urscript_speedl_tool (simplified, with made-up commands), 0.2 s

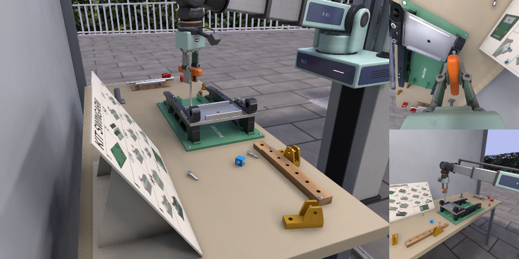R -17 225 847, -2 100 1, -70 0 -72, 16. Base. Camera 1237, -1 43 91, 100 3 0

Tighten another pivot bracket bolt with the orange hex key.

speedl(in_tool([-0.003, 0.007, 0.000, 0.05, 0.00, 2.01]), a=5)
rq_move(255)
set_base([0.000, 0.000, 0.00])
